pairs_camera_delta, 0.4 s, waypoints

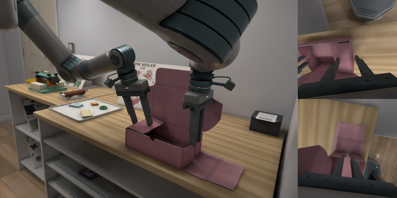R 152 135 666, -3 96 26, -59 19 -78, 25. L -27 87 785, 25 90 36, -80 -2 60, 64. Base. Camera 375, 4 -96 -26

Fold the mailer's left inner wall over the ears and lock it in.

R: position x=-1 y=+6 z=+1 rotation rx=-0.2 ry=-0.1 rz=+0.3 grip=+1 | L: position x=+2 y=+44 z=+8 rotation rx=+4.2 ry=-1.0 rz=+5.8 grip=-31 | base forward=+0 left=+0 turn_left=+0.0
